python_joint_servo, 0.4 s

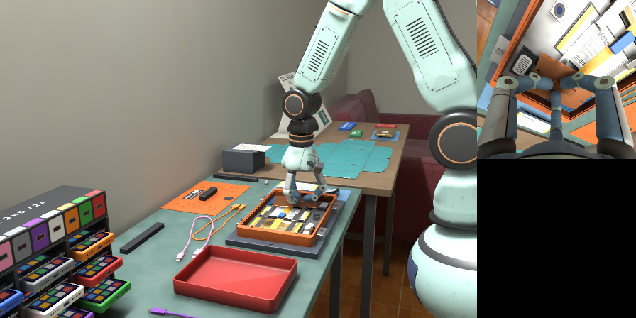R joints 11 10 133 4 26 -25, 314 -69 31, 1 -1 -100, 98 18 0, 15, tips 0 -15 132, 14 7 133, -14 7 133. Torso joints 192. Base. Camera 43 994 445, 37 -89 -26, -93 -37 -3
arm.servo_j([0.198, 0.176, 2.317, 0.067, 0.461, -0.437])
arm.gripper.move(0.015)
arm.move_thumb(0.000, -0.015, 0.132)
arm.move_index(0.014, 0.007, 0.133)
arm.move_middle(-0.014, 0.007, 0.133)
torso.move(0.192)
base.move(0.000, 0.000, 0.000)

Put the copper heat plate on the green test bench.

arm.servo_j([0.198, 0.170, 2.315, 0.066, 0.469, -0.436])
arm.gripper.move(0.000)
arm.move_thumb(0.000, -0.010, 0.129)
arm.move_index(0.005, 0.003, 0.126)
arm.move_middle(-0.005, 0.003, 0.126)
